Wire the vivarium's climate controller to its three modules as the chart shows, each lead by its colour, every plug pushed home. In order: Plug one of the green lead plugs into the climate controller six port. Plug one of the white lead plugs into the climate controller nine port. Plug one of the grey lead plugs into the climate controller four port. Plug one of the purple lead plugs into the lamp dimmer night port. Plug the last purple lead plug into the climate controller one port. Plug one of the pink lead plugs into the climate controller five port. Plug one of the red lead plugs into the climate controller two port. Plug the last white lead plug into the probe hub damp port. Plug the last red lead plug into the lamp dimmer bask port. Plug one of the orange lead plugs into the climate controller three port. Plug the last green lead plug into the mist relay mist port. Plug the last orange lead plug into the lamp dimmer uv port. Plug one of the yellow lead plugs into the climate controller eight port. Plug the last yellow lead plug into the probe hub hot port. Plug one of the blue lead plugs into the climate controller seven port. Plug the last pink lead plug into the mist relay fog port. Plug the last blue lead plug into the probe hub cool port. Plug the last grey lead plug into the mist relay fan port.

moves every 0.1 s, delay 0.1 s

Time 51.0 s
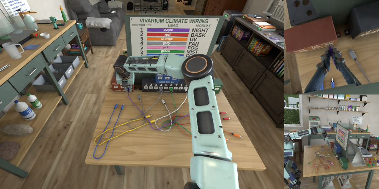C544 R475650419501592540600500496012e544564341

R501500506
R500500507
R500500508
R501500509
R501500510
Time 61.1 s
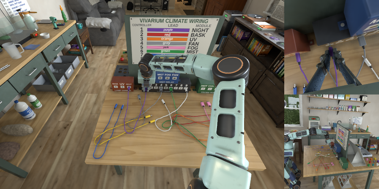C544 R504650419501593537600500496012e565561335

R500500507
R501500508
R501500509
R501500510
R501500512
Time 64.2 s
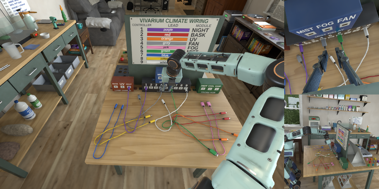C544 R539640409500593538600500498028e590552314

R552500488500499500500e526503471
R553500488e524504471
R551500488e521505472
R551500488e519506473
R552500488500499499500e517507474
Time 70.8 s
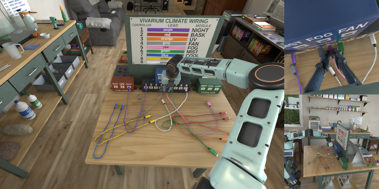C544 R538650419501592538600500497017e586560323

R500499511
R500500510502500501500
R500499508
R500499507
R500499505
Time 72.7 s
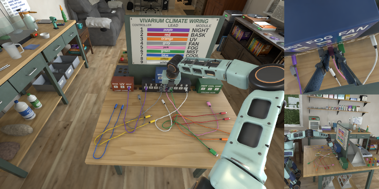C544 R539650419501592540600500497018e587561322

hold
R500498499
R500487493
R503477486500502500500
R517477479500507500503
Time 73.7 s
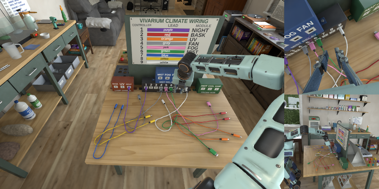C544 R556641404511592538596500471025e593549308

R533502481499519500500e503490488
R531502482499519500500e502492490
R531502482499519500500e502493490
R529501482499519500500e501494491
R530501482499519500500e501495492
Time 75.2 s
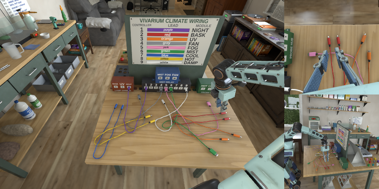C544 R609643373536593508522500402025e600541290

R524501486500507500500e505500491
R517503490e504501493
R510504494e503502496
hold
R501501499
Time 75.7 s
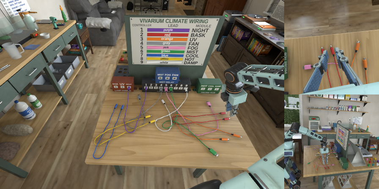C544 R619645368537593505514500401025e603541286

R500500500
hold
R500502500
R500509500500499499500
R500518501500498499500
R500525501500497500500
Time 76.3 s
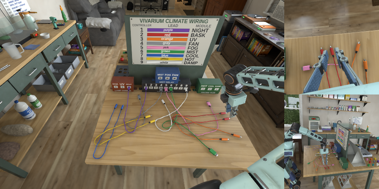C544 R620647368538593505515500401025e603542286

R500526500500497500500e507515505
R500522501
R500518501500499500500
R500512501
R500507500500500500475
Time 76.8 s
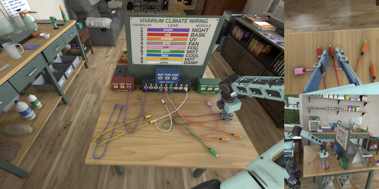C544 R620659368537593506519499402025e606548289

hold
hold
hold
hold
hold
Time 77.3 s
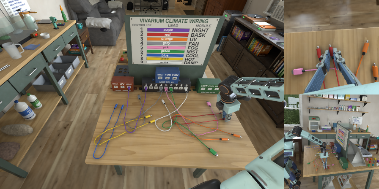C544 R620660369537592507519500402012e606549290

R500499499
R500489499
R498476500500499500500e497488491
R488465499500496500500e494480486
R477462497500493500500e489474485
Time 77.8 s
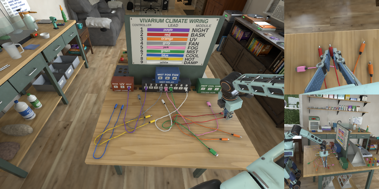C544 R619653368537593507520500402012e605546288

R459468495500489500500e485473488
R445479495499486501500e485477493
R440491497499484500500e486484501
R437498500499482500500e488489506
R437501502500480501500e489493510
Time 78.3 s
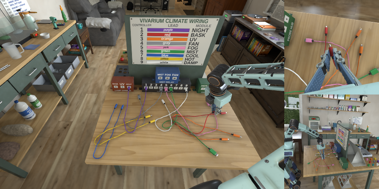C544 R593641366535592516543499410012e598533283

R436500505500479501500e490496513
R436500507499478501500e490499517
R438501510499478501500e490502521
R438501513500477501500e490504524
R440501516500477501500e489507526
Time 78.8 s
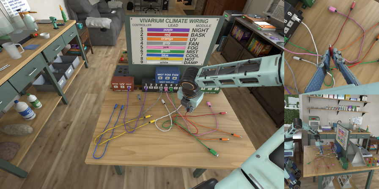C544 R559641370526593528575499434012e591532292

R440500520500477501500e488510529
R444500524500479501500e487513531
R446500531500479501500e485516534
R450501537500480501500e484519534
R457500543501482501500e484522533
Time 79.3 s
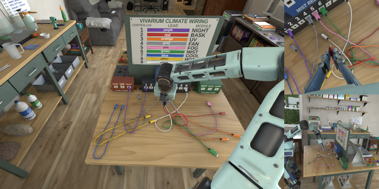C544 R528642383512593535595499470012e584538309

R467500547501484501500e485524530
R479501548501487500500e487524526
R489502546502490500500e490523521
R494506540502493501500e492521517
R498511533501496501500e492520515
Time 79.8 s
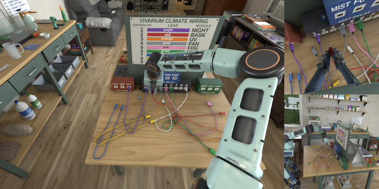C544 R514642407503593536600499494012e575550324

R500516522e494517512
R501517512e497513508
R502514506
R502510504501500500500
R501505502
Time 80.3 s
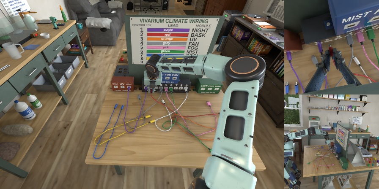C544 R513650415501593537600500497012e572559330

hold
hold
hold
R499498502
R499497504
R499498505
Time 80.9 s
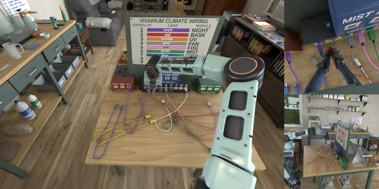C544 R513650416501593537600500497012e572559331

R500500505
R500501505
R500500505
R500500505
R500500505
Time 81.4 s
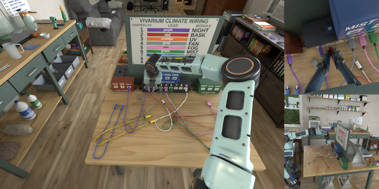C544 R513650419501593537600500497012e571560332

R500500506
R501500508
R501500509
R501500510
R501500511
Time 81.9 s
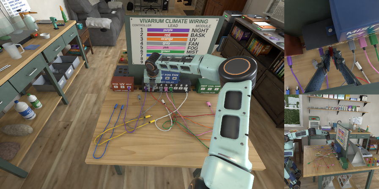C544 R513650421501593536600500497012e569561334

R501500511
hold
hold
R500500506
R500500504
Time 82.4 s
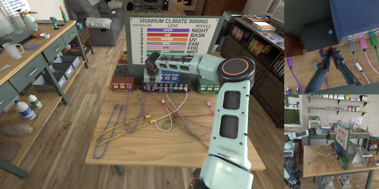C544 R513650421501593535600500497012e569562334

R500500502
R500500499
hold
hold
R500499499500500500510
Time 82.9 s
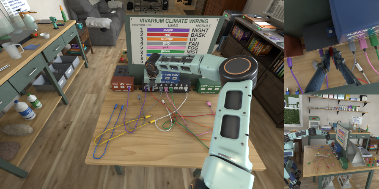C544 R513651421501593537600500497012e569561332

R500499499500500500507
hold
hold
R500499500e502503500
R500491496
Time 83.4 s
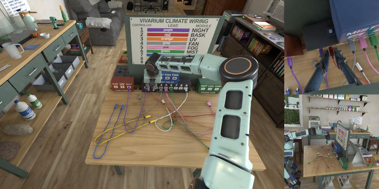C544 R513650420501593537600500497019e570560332

R501482491500499500504
R509477483500495500500
R519480476500491500500
R527486475500487500500e537491472
R528494477499484500500
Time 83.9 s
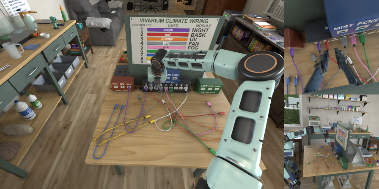C544 R518641412498592538600499506023e577554326

R527500479499484500500
R527502480499485501500
R523504483499489501500
R517507487499494500500e518508486
R508510493500497500500e510508494
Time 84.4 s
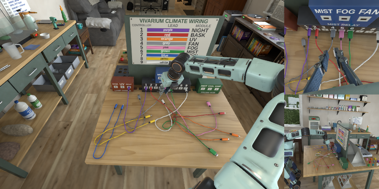C544 R532641402488593536595500531023e594554312

R503511498500499500500
R501508500
hold
hold
hold
R500509500
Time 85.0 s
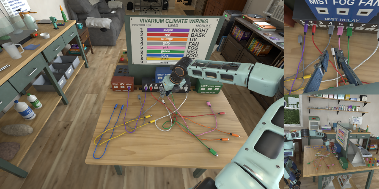C544 R534645401488593535595500533023e597557310

R500518500500501500500
R500524500500502500500
R500525499500502500500e500511506
R500518500e501510504
R501509500e500506503
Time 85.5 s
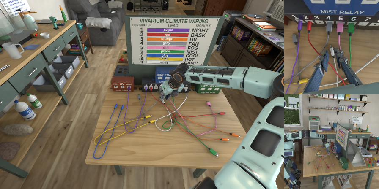C544 R534654401489593535595500530023e596560313

R500503500
R500501500
hold
hold
hold
R500502500
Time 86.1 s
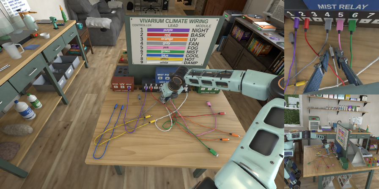C544 R534657401489593536595500530023e597562313

R500505500
R500506500
R500506500
R500506500
R500505500
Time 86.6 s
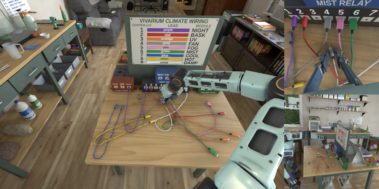C544 R534660401489593536595500530023e596563314

hold
hold
R501501500500500500477
hold
hold
hold
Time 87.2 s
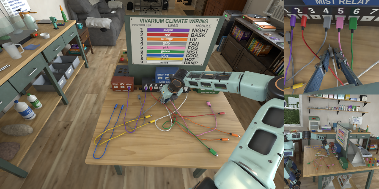C544 R534660401489593536595500530014e596563314

hold
hold
hold
hold
R499489500
R500478498e501490494
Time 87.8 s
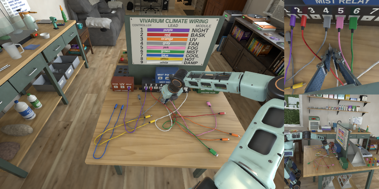C544 R534660401489593536595500530011e596563314

R505470488499501500500e506483484
R511467475499502500500e510476473
R519469462500503500500e515472460
R524475453500503500500e519475451
R530485450499503500500e520481446
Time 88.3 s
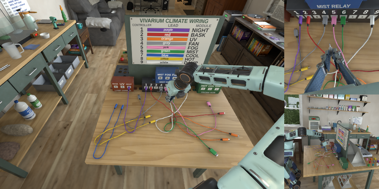C544 R540644388490592537596500527011e601552302

R536493451499504500500e519487444
R543498454499504500500e518493441
R547500461499504500500e515498442
R552501469499505500500e512503446
R557500475499505500500e510507449
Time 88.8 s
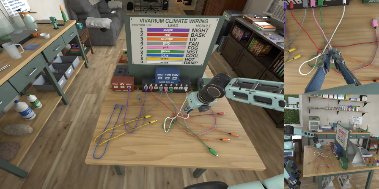C544 R562641364493593537598499520011e610546271

R559500484499505500500e508511460
R561501493499506500500e507514470
R560501504499506500500e506514485
R560500514500505499500e506514498
R557500526500505499500e507514513
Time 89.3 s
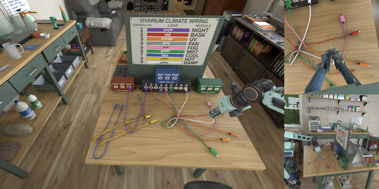C544 R595641360495593537599501510011e615553251

R552501534500505498500e506513526
R543500543500505498500e504513537
R536500550501505498500e502515545
R527500554501505498500e498514549
R520500555501504498500e494514552
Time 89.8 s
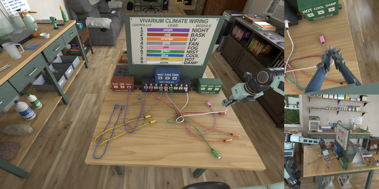C544 R619641382499593536600501502011e618562266

R512500551501503499500e491512548
R508502546501503499500e489512544
R506506540e488512540
R504511533e489513531
R502514523e493514520
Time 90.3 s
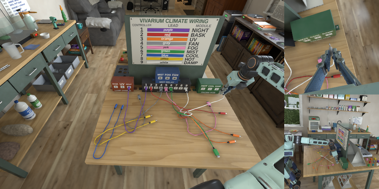C544 R624643406500593536600501498011e614570292

R501517513
R500514506
R500509503
R500505502
R500501501
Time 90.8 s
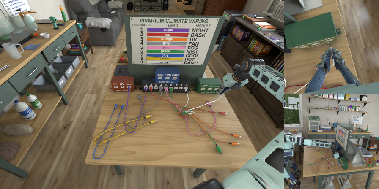C544 R625650411501593537600500497011e611575299

hold
hold
hold
R500501501
R501501503
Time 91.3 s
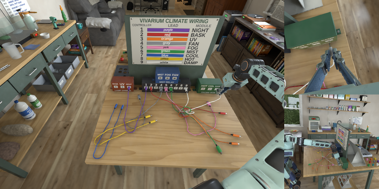C544 R625650411501593537600500497011e611575299

R501501504
R501500505
R500500506
R500500506
R500500505
